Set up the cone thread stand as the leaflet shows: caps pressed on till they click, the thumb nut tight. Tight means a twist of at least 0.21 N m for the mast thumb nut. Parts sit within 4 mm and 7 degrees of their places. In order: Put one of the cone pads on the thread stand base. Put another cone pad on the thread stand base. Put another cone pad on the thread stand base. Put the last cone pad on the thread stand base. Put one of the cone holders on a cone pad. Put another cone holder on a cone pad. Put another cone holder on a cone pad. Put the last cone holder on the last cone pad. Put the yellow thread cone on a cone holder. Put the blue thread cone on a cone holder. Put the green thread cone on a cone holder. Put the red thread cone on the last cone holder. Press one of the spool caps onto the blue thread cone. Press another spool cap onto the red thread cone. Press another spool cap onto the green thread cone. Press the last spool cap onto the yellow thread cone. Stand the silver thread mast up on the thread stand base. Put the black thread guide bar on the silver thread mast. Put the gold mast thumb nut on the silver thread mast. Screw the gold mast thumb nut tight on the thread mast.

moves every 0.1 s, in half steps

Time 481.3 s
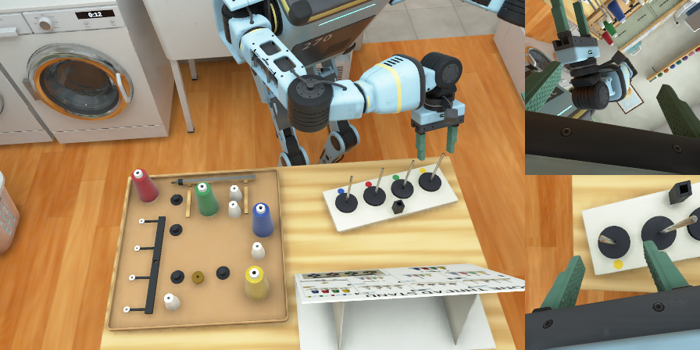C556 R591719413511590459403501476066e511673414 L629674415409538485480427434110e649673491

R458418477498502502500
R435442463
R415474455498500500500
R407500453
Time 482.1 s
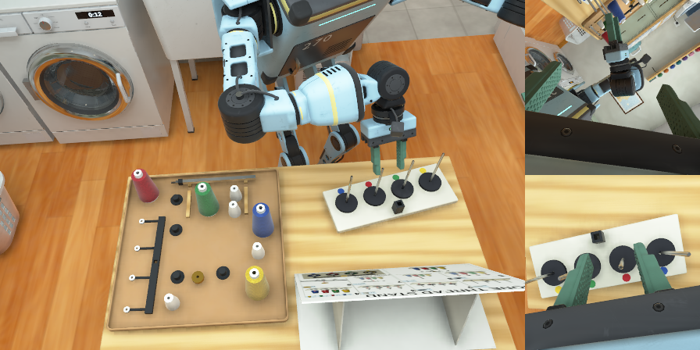C556 R555712394511589457403500476048e476669404 L629674415409538485481427434110e649674491

R404512450e397504504
R407512453e401508510
R406514450
R407514453
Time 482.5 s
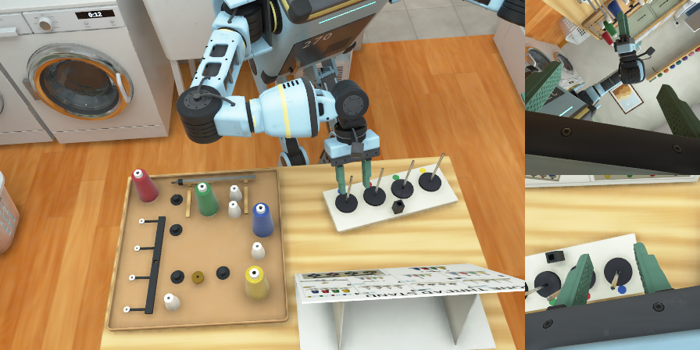C556 R534715383511589456403500476048e454670406 L629674415409538485481427434110e649673491

R406510450
R406512450
R406514450498500500500
R408512451
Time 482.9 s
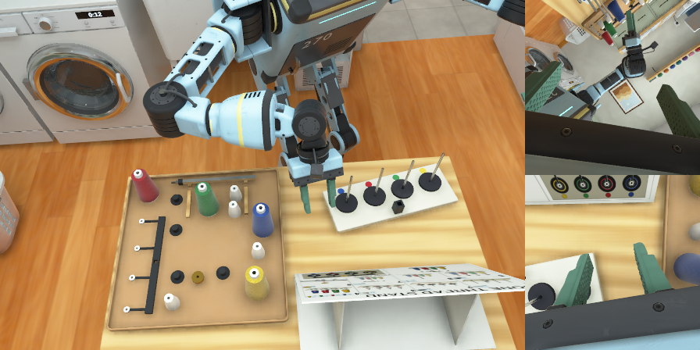C556 R513717373511588455403500476048e435673413 L629674415409538485481427434110e649673491

R407512453
R406512450
R406512450
R406512450
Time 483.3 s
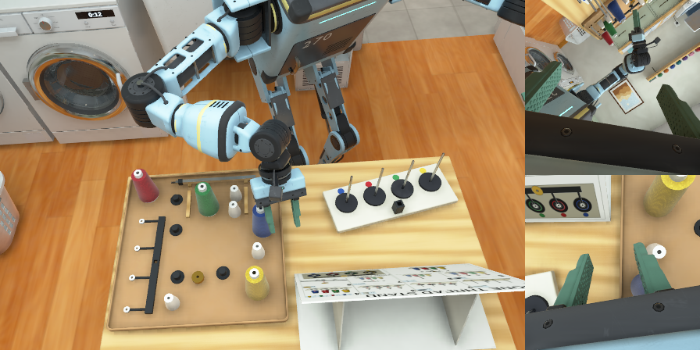C556 R493720362511588455403500476048e421674422 L629674415409538485481427434110e649673491

R406510450498500500500
R406512450
R406512450
R406512450
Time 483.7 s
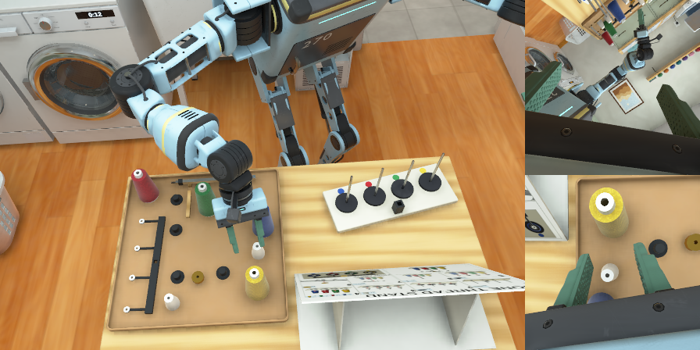C556 R472722351511588454403500476048e412675430 L629674415409538485481427434110e649673491

R406512450498502500500
R407512453
R405512452498500500500
R406512450
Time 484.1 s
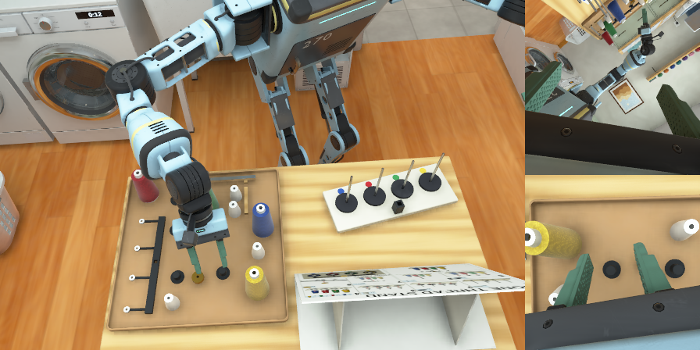C556 R452725341512587453403500476048e409675434 L629674415409538485481427434110e649673491

R406512450498500500500
R406514450
R409520453e509500489
R427532460e515500483
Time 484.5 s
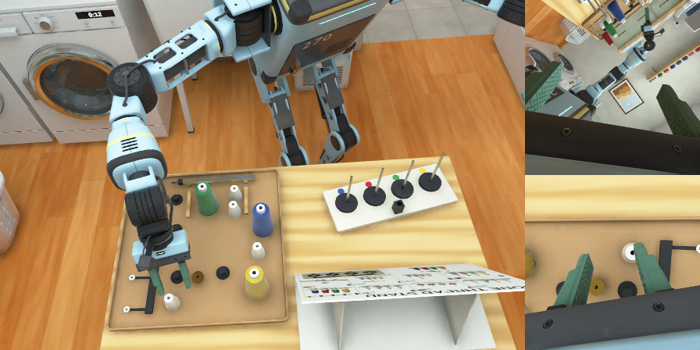C556 R432729331512587452403500476048e410676432 L629674415409538485480427434110e649673491

R458542477
R483540491498500500500
R496522498
hold
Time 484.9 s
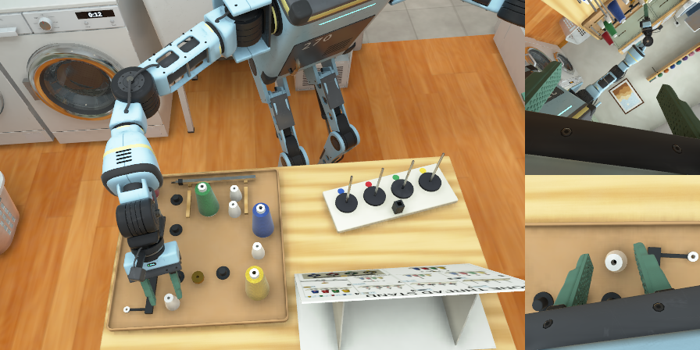C556 R428735328512587451403501476048e412677430 L629674415409538485480427434110e649673491

hold
hold
R500528504
R500552506
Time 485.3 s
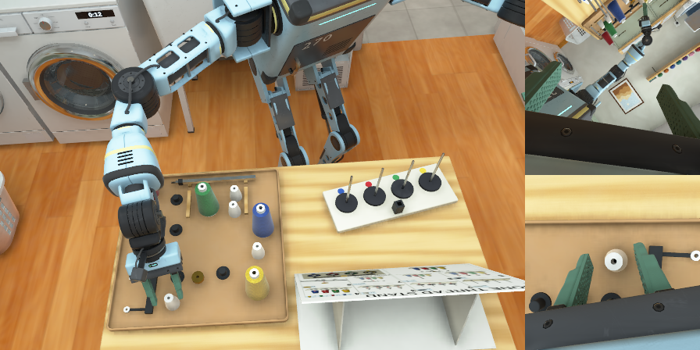C556 R428739329512587452403500476048e412677430 L629674415409538485480427434110e649673491

R500562504
R500552502
R500530500
R500510500
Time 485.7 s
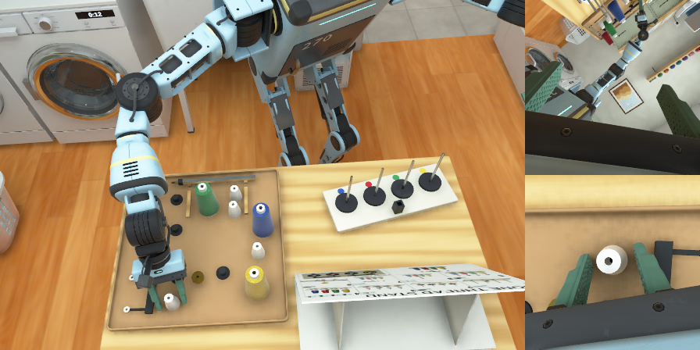C556 R428748329512587451403500476048e413680429 L629674415409538485480427434110e649673491

hold
hold
hold
R500498500500500500460
R500498500500500500460
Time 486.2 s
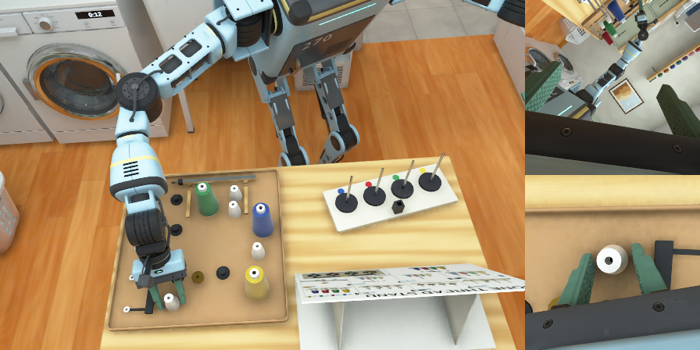C556 R428748329512587451403500476035e413680429 L629674415409538485480427434110e649673491

R500500500500500500460
R500500500500500500468
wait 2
R500492500
R500478500
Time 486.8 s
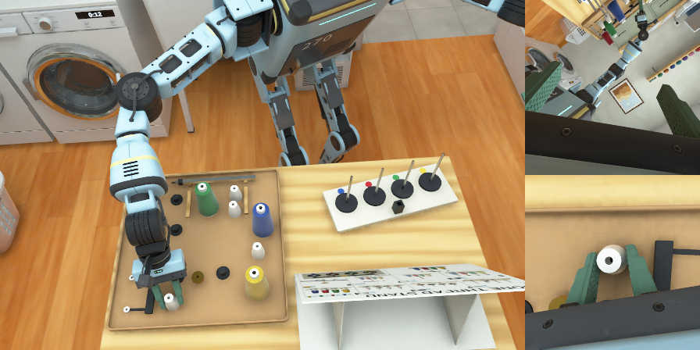C556 R428747329512587451403500476031e413680430 L629674415409538485480427434110e649673491

R500466500
R500466500
R500474500
hold
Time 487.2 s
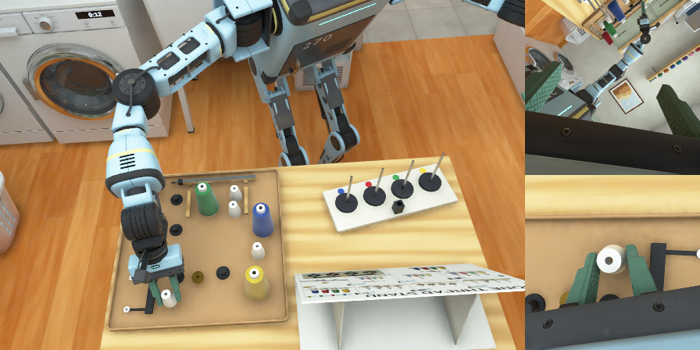C556 R428741329512586451403500476031e412678431 L629674415409538485480427434110e649673491

hold
hold
R527494510
R556486522
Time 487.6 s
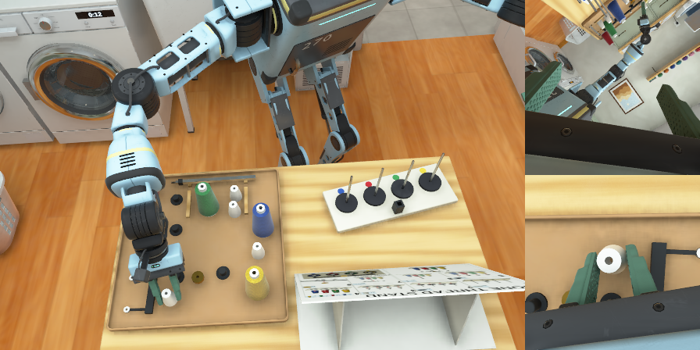C556 R430740330512587451403500476031e411678431 L629674415409538485480427434110e649673491

R580478534
R593476539
R599476542
R599476542
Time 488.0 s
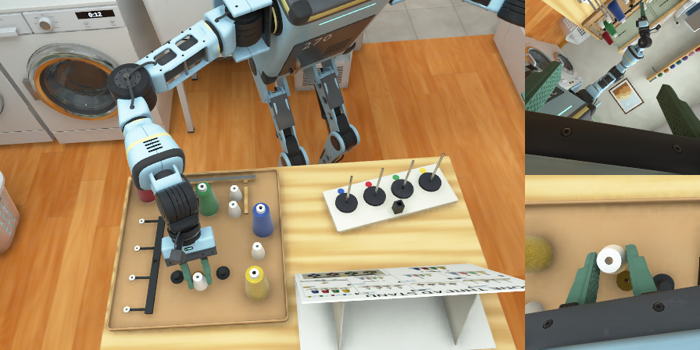C556 R449735338512586451403500476031e409677433 L629674415409538485480427434110e649673491

R599476544
R599476544500500500500e511492487
R597474544e515490483
R595474546
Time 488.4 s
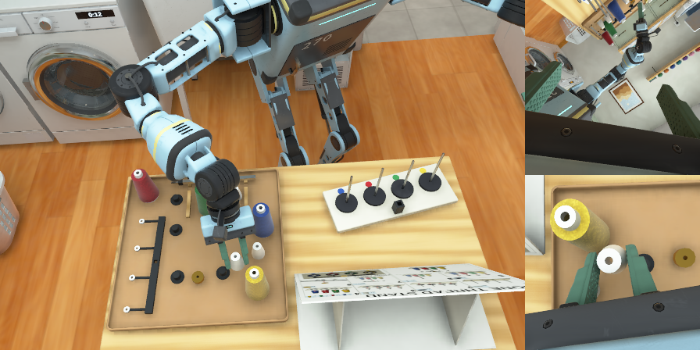C556 R470730347512586451403500476031e412676430 L629674415409538485480427434110e649673491

R592476551
R590476557
R588476559
R585476563e537492469
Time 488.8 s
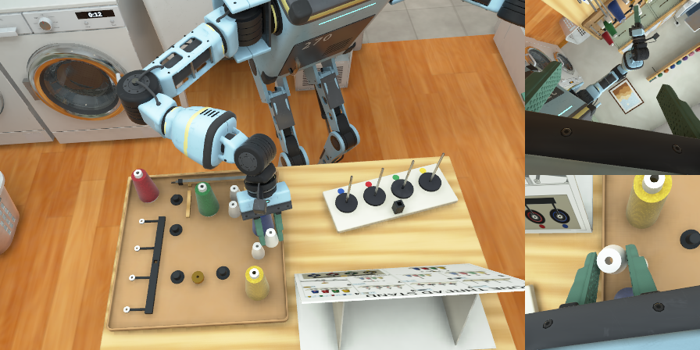C556 R490724359512587451403500476031e418675425 L629674415409538485480427434110e649673491

R583474567
R579474568
R577476572
R576478574500500500500
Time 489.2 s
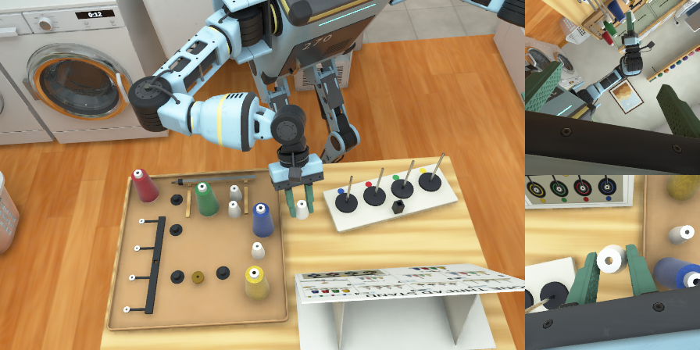C556 R508719374512587451403500476031e427674418 L629674415409538485480427434110e649673491

R574476574e561486465
R574474574e567480465
R574476576e577482466
R572478574e585484469
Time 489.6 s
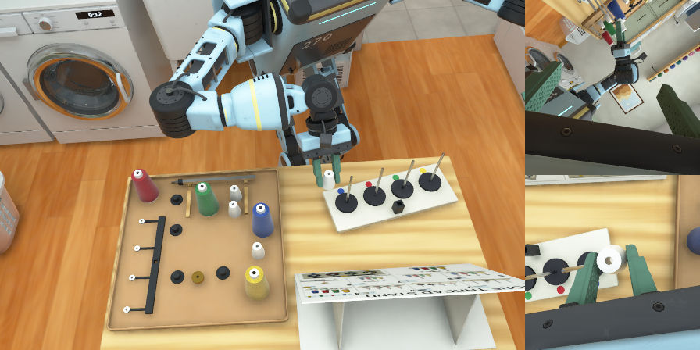C556 R522714389512586451403500476031e441671410 L629673415409538485480427434110e649673491

R561482561
R547484546
R524492524500500500500
R508498507
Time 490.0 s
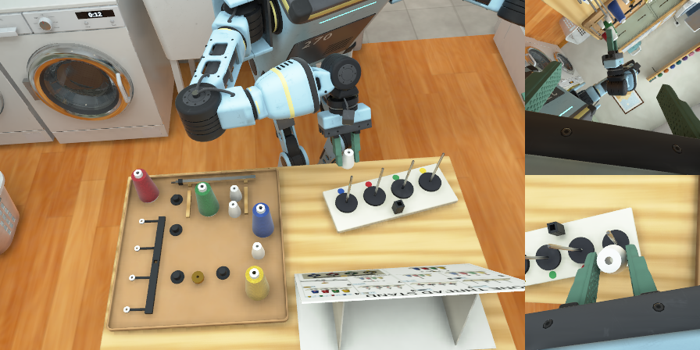C556 R534710401511587451403500476031e454669406 L629674415409538485481427434110e649673491

R500500500
hold
R500500496
R506500480
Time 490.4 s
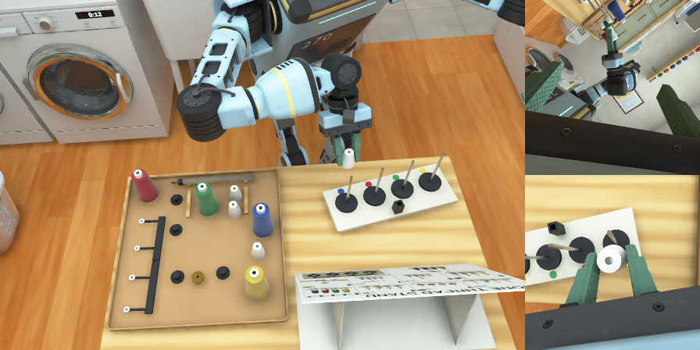C556 R534710401512587451403500476031e454669406 L629674415409538485480427434110e649673491

R509500465500500498500
R509504463
R506510468502500498500
R503516482
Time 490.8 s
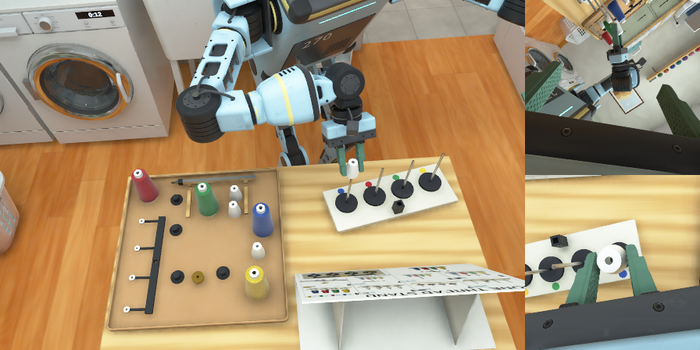C556 R536711393512587452403501476031e454670406 L629674415409538485480427434110e649673491

R502524494
R500540500
R500560502
R500580500
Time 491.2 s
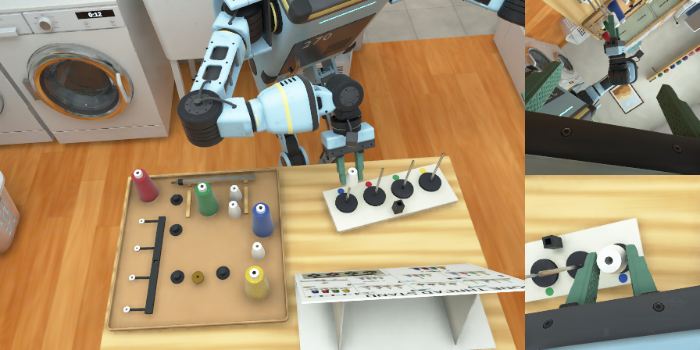C556 R536720393513587452403501477031e454675407 L629674415409538485480427434110e649673491

R500590500
R500586500
R500574500
R500556502e500522498
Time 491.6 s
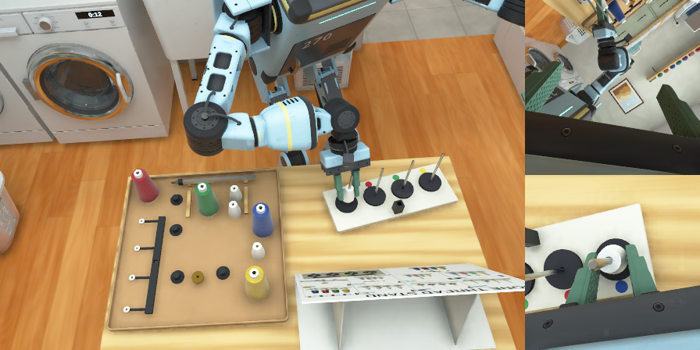C556 R536738392512587452403501477031e454684407 L629674415409538485480427434110e649673491

R500536500500498498500
R500516500
hold
hold
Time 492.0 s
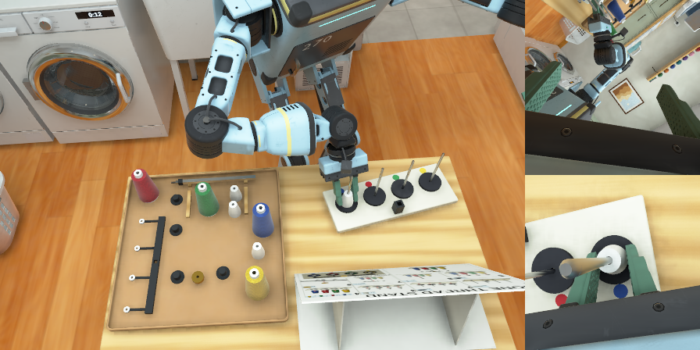C556 R536743392513587452403502476031e454686407 L629673415409538485480427435110e649674491

hold
R500502500500500500515
hold
hold
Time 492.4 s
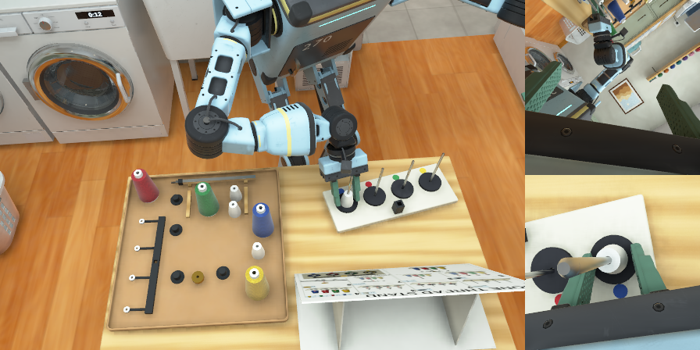C556 R536743393513587452403502476046e454686407 L629674415409538485480427434110e649674491

hold
R500496504
R494476520500502500500
R489452533500504502500
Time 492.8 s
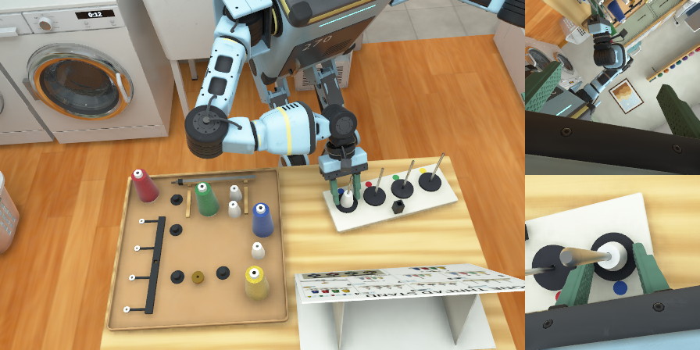C556 R536741394513587452403502477046e454685407 L629674415409538485480427434110e649674491

R492424529500510502500
R493402517500518502500
R492392505500524502500e523444494
R484394497498528502505e516442495
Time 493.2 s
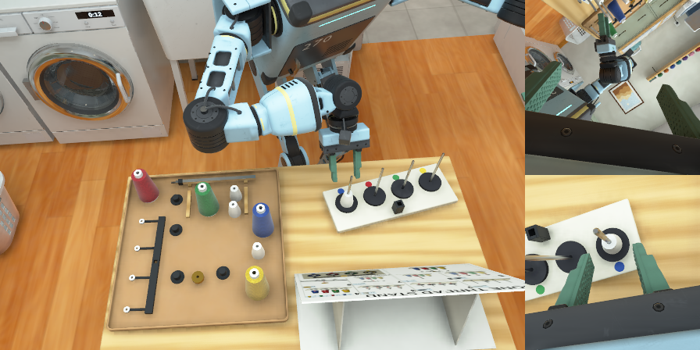C556 R534722399507587451401501488046e456677406 L629674415409538485480427434110e649674491

R457418485498532502500e488440503
R426452476500536502497e457452513
R406490471500534500500e430480521
R398522470500530500500
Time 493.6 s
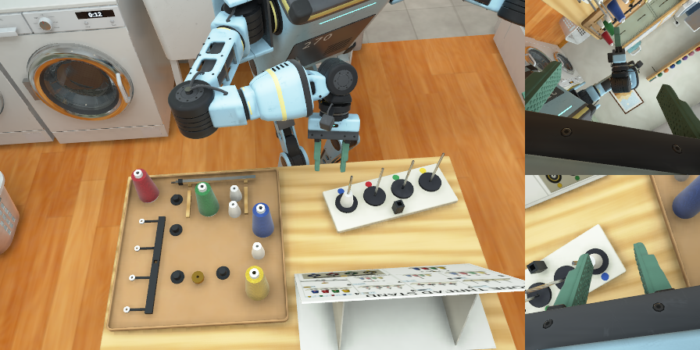C556 R520710394494586450401500512048e448667408 L629673415409538485480427435110e649673491

R396540476502526500500
R397540484500526500500
R396542496500526500500
R395542506500526500500
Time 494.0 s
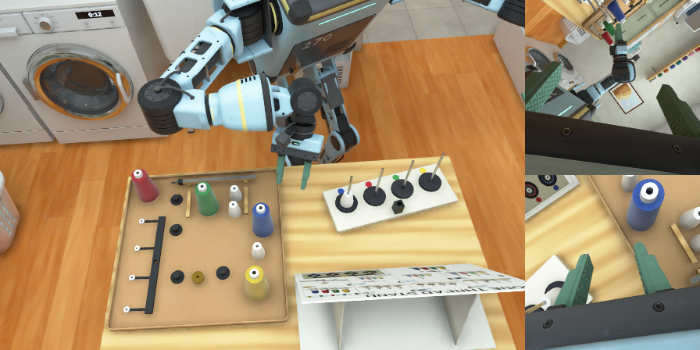C556 R497719391484587453405500532048e429673416 L629674415409538485481427434110e649673491

R398542518500526500500
R398542526500526500500
R401540532500524500500
R405540539500524500500
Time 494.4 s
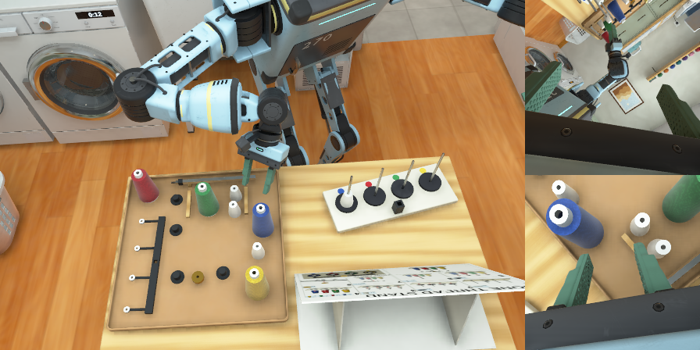C556 R475728396476587456413501549048e412676430 L629674415409538485481427434110e649673491

R421534534502520500500
R442524524502514500500
R467514511500508502500
hold
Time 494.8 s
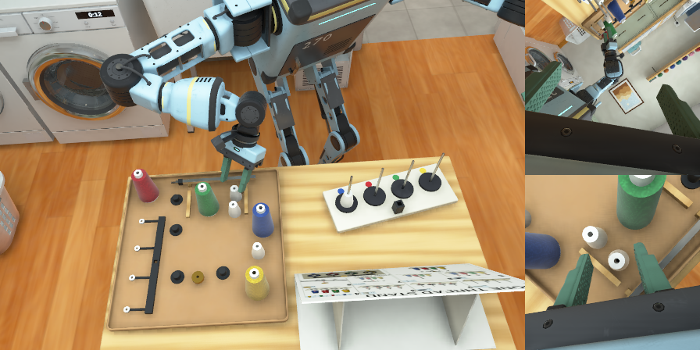C556 R462734401470587459419500559048e404676440 L629674415409538485480427434110e649673491

R500500500
hold
R500502500
R500522502
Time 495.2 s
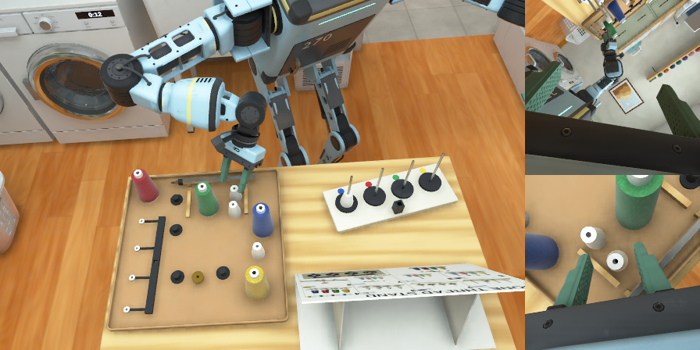C556 R462734401470586459419500559048e404676440 L629674415409538485480427434110e649673491

R502544504
R502550504
R500544502
R500526500
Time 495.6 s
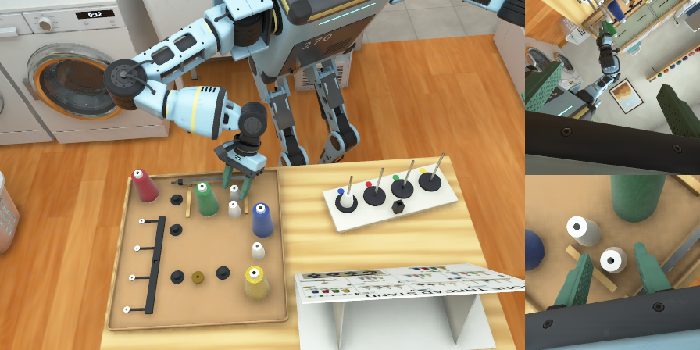C556 R462744402470586460419499559048e405678439 L629674415409538485480427434110e649673491

R500508500500500498500
hold
hold
hold
R500500500500500500460
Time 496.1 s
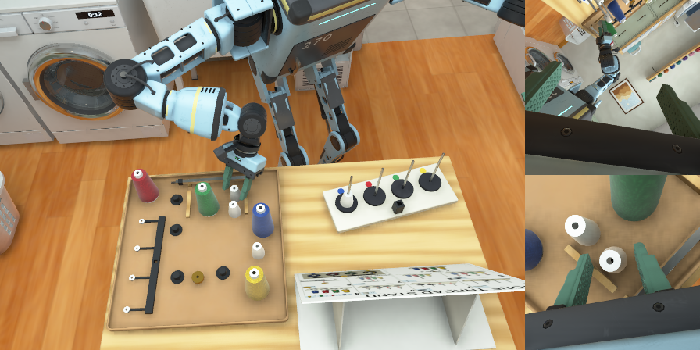C556 R462744402471587460419500559048e405678439 L629674415409538485480427434110e649673491

R500500500500500500460
R500500500500500500460
R500500500500500500466
hold
hold
